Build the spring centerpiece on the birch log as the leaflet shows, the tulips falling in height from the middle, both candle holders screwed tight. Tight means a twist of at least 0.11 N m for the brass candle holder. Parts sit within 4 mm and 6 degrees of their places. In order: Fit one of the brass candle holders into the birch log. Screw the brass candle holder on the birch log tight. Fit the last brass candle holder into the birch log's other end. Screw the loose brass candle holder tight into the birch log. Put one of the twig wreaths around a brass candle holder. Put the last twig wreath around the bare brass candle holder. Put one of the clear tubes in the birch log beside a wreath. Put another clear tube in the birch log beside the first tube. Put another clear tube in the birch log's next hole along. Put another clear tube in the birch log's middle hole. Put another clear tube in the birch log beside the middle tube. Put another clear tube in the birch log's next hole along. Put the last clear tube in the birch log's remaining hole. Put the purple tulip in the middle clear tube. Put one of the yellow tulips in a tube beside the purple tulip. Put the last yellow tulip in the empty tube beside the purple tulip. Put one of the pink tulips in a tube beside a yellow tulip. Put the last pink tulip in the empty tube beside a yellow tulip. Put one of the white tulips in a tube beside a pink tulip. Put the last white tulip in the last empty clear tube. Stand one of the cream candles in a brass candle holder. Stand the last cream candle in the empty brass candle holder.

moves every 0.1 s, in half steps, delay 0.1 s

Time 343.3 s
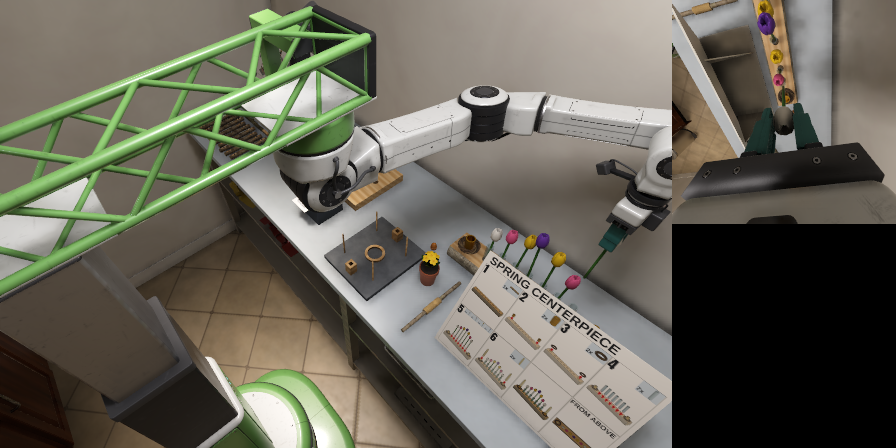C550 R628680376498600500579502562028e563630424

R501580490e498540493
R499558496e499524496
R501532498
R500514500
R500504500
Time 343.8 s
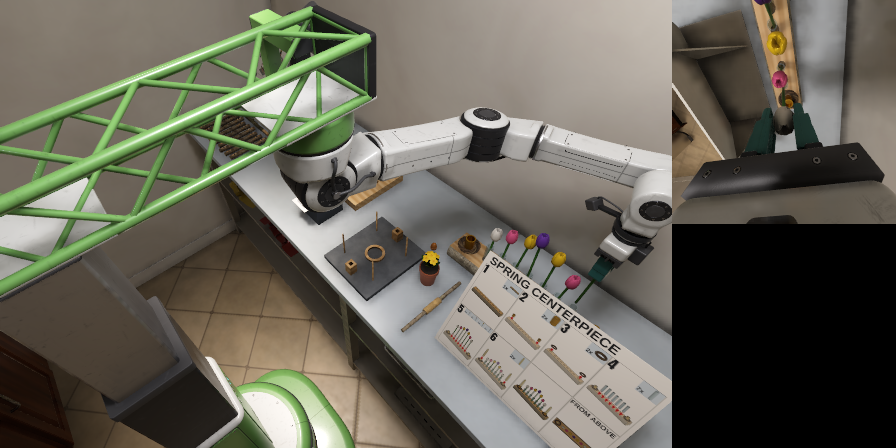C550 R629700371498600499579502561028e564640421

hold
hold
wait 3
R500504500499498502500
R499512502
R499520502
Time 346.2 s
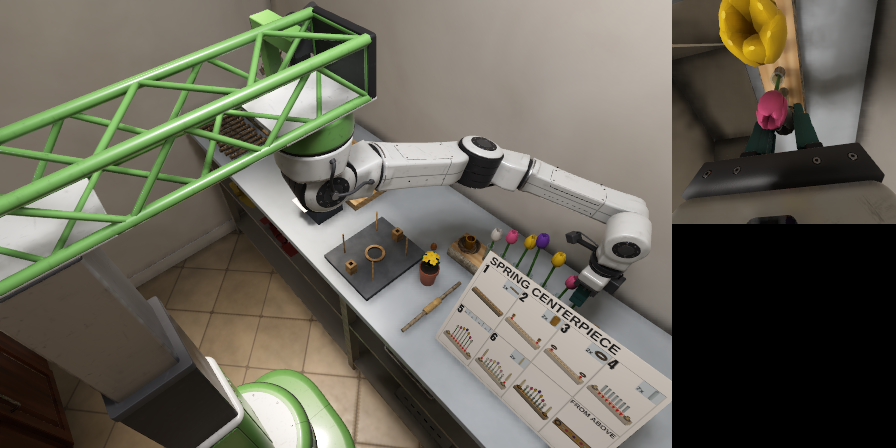C550 R629729372497600499578503562032e562654416

hold
hold
R500498500
R500488500
R500474500
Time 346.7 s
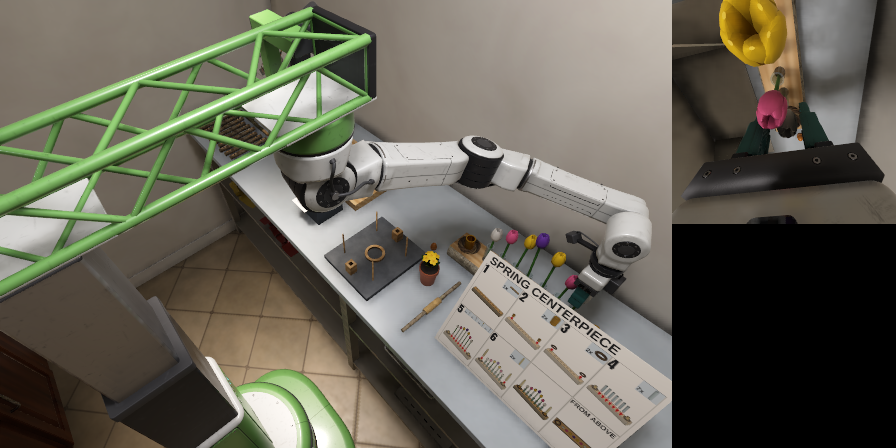C550 R629728372497600499578503562042e562654416

R500456500
R498440499500500500492
R494420506500496500500e500458525
R485406514500490500500e497452535
R468406534500488500500e481458557
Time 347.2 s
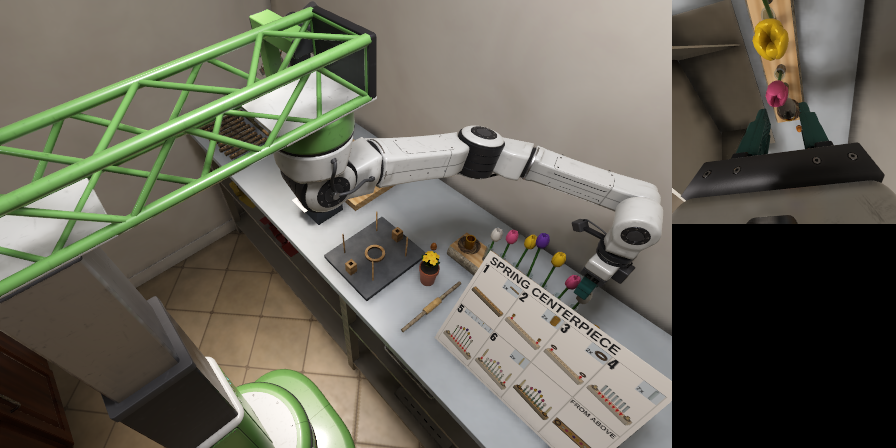C550 R628715372498600499578502563042e563648420

R450416551500486500500e467466573
R432432572500482500500e446472594
R417450584499480502500e431482600
R408468594499478502500e419496598
R405484595499476502500e408502594
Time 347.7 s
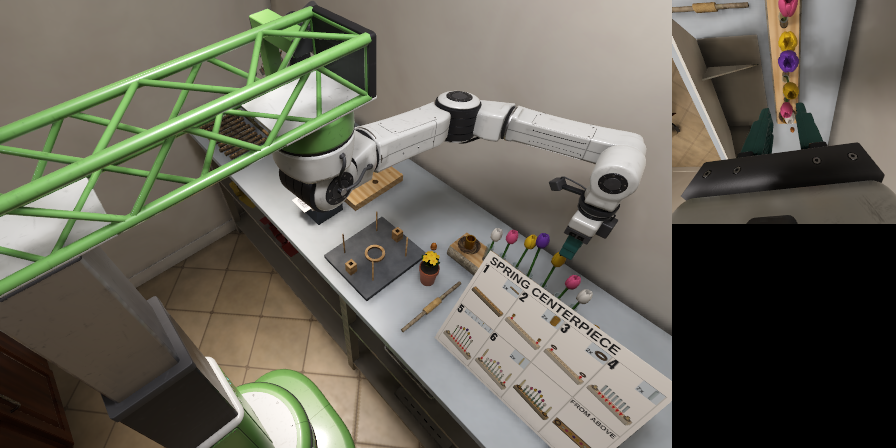C550 R616696385499600499569501572034e552639441

R405496595499476502500
R405504595499474502500
R405508595499472502500e386512570
R405508597499472502500
R405510597501472503500
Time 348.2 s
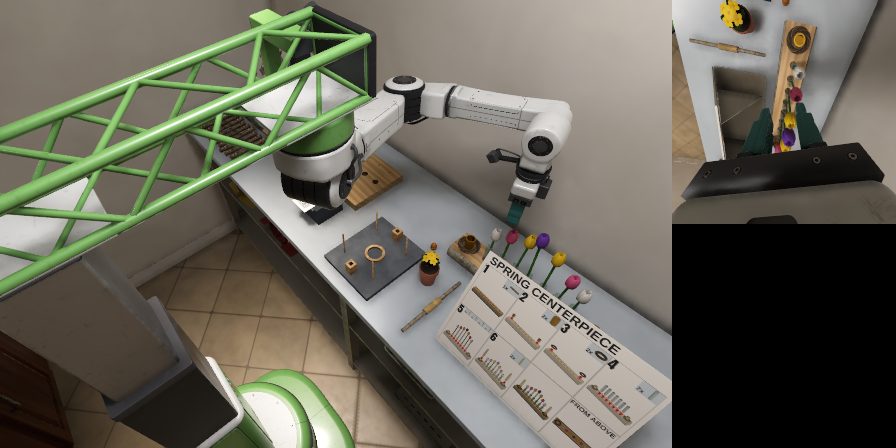C550 R589694412499600498549502587034e524641463

R405510597501470503500e372510542
R407510596500470500500e369506533
R407510596500470500500e369506522
R407510596500470500500e368506511
R407508596501470503500e375500503
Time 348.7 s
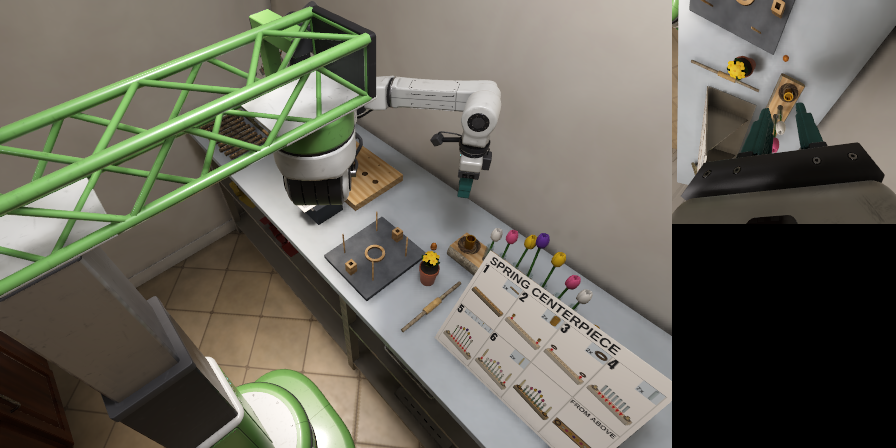C550 R567696436500600498526502596034e490644474

R405508595501468503500e378502493
R405508595500468500500e381502484
R407508596500470500500e389500478
R407508596502470501500e401498474
R407508596502470501500e411498471
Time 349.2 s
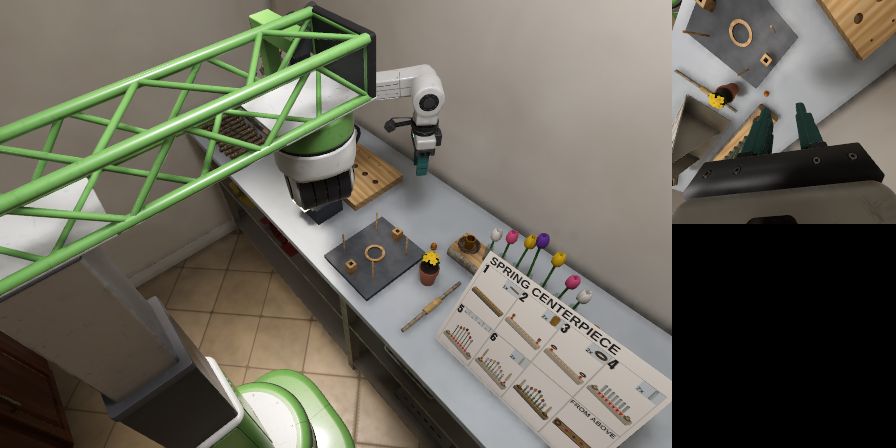C550 R539699464500600498495502600034e457644471

R407508596500472500500e420498469
R407508596500472500500e430500469
R405508595502472501500e442498470
R405508595502474501500e453492476
R407510596502474501500
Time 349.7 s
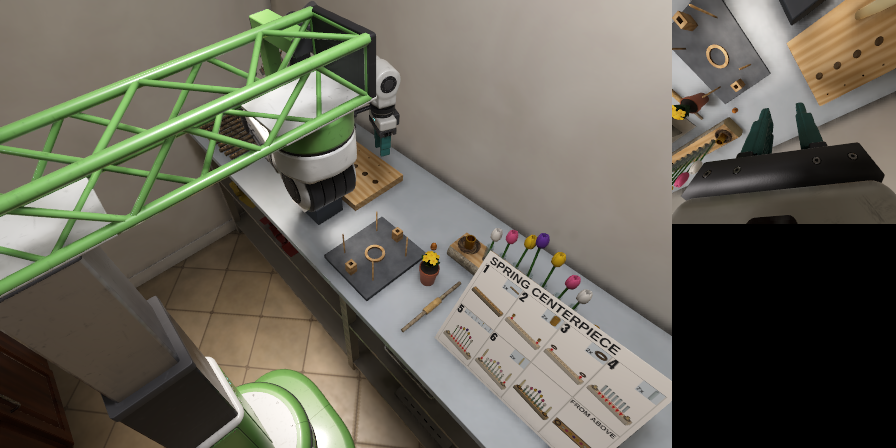C550 R514701489501600499469502595034e436644463

R407510596502476501500
R408510594500476500500
R408514594500478500500e491494495
R408518594502480501500e499492502
R410522595502482501500e510496508
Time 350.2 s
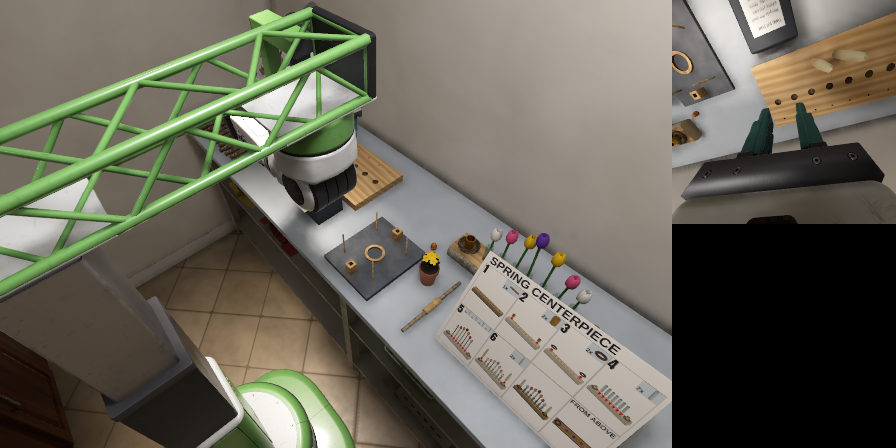C550 R492704512501600498450502587034e429644459

R413532591502484501500
R423544582502490501500
R436554567501494503500
R460552546
R482546523
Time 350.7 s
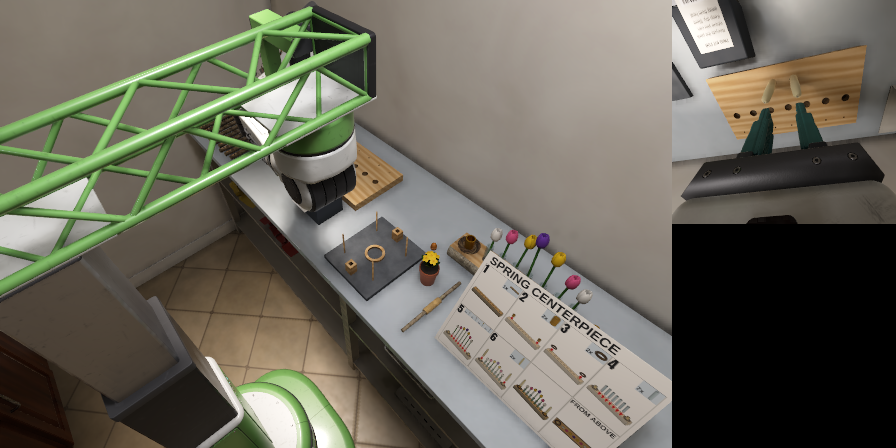C550 R467714537501600498438502579034e436646462

R495530509
R499514504
hold
hold
R503500499
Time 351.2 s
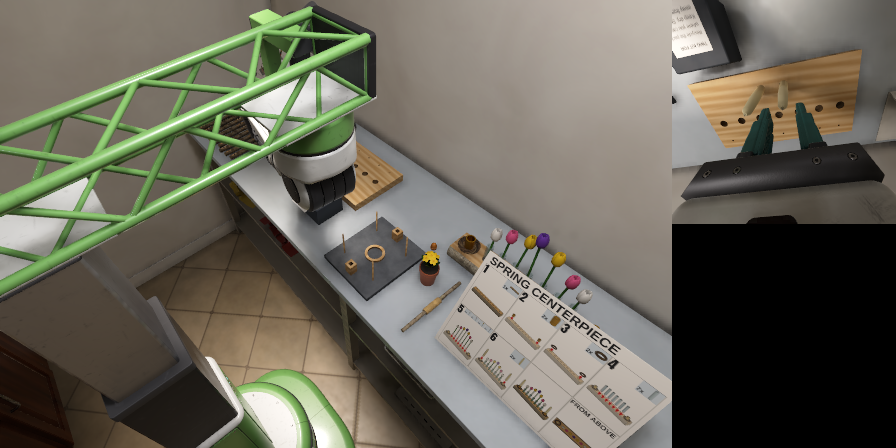C550 R464721541500600499438501579034e440649464

hold
hold
hold
R501508498
R501518496
R501536496503500499500
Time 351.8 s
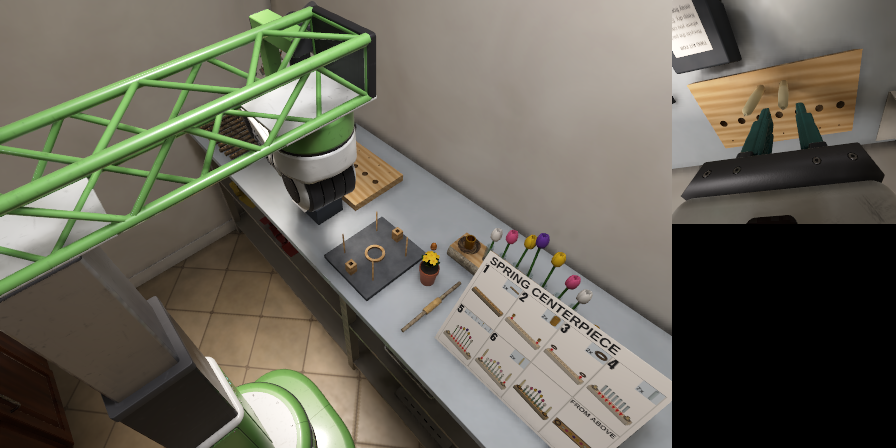C550 R465722541500600499438501579034e440649463

R501550498
R498562499
R500564500e524524504
R501558498
R500546500
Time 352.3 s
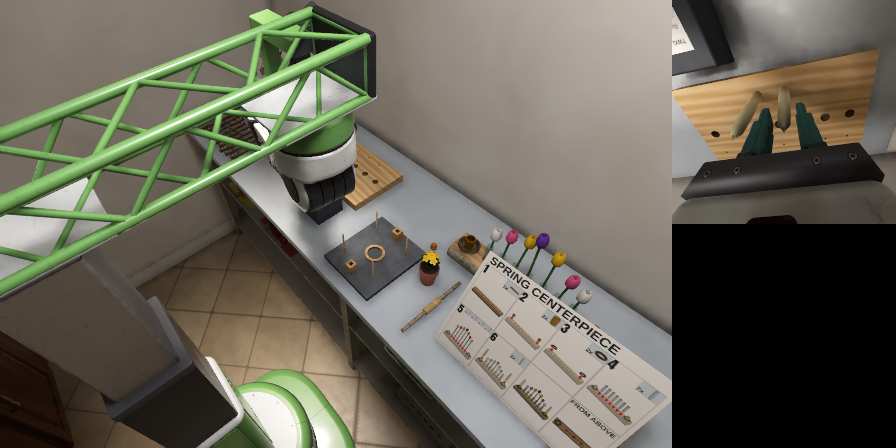C550 R465734540501600500438500579034e443656463

R500530500
R500516500
hold
hold
R500500500500500500481
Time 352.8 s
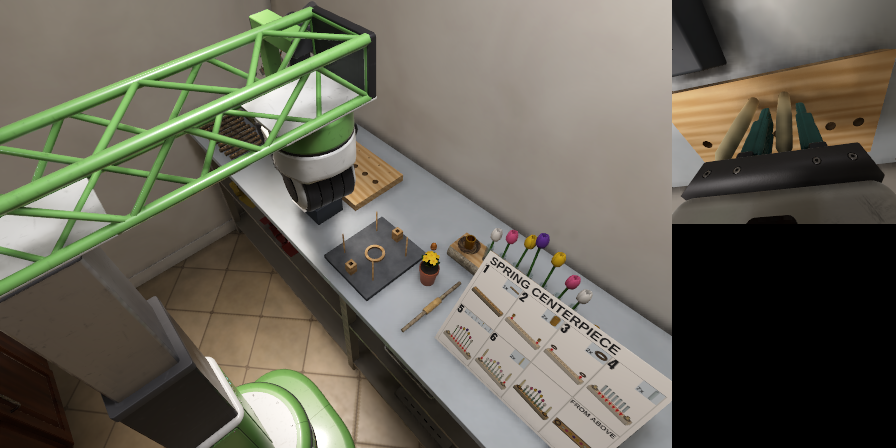C550 R465743540501600500438500579034e447659463

R500500500
hold
hold
hold
hold
hold
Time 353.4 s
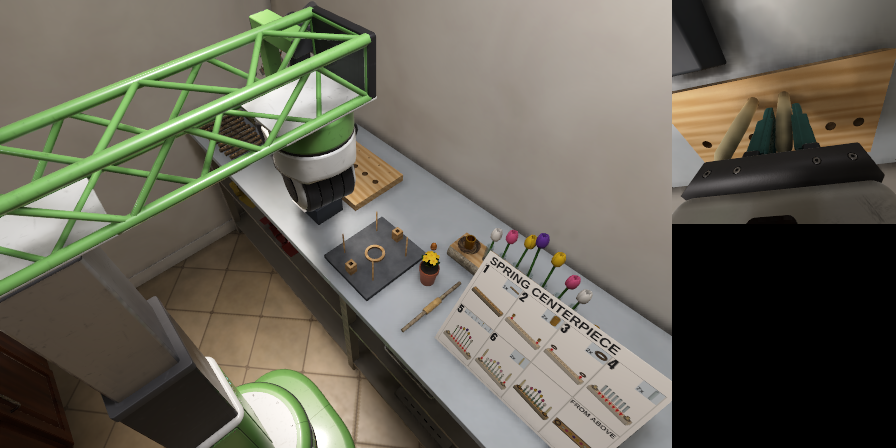C550 R465743540501600500438500579021e447659463

hold
R501498498500500500492
hold
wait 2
R500492500
R500482500
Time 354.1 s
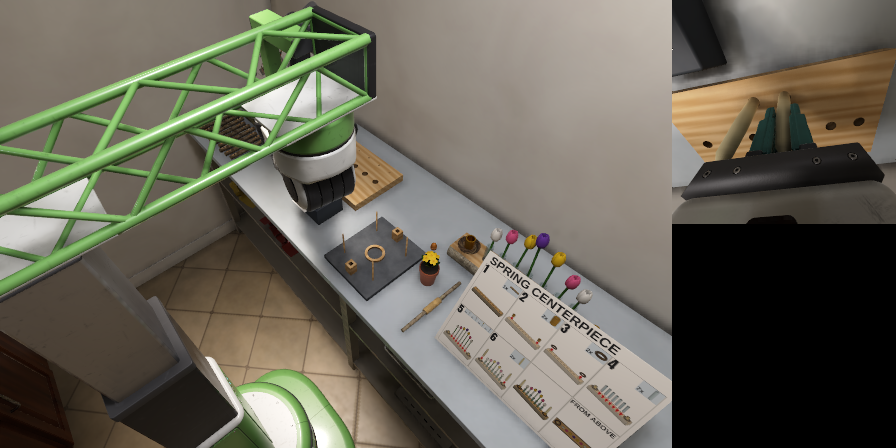C550 R465743540501600500438500579020e447659463

R500470500
R500460500
R501442498
R505422497
R516400495e470450501
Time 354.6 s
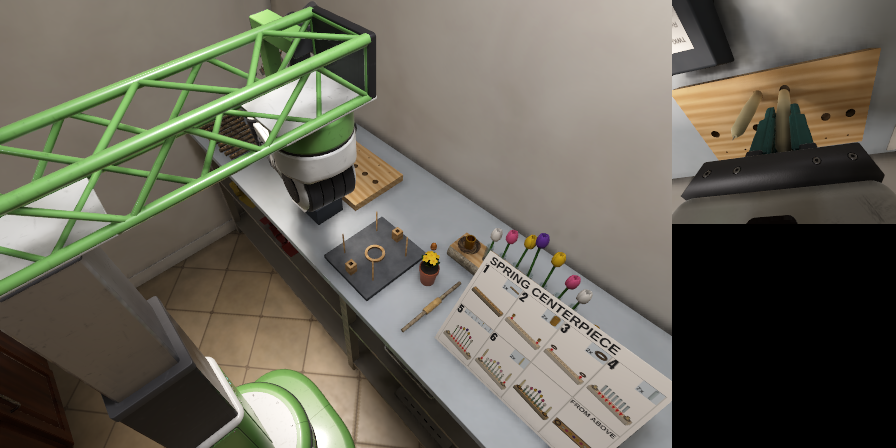C550 R465732540500600501438500579020e442655463

R533388488e473440504
R555404480
R579432471
R600464457
R612486442
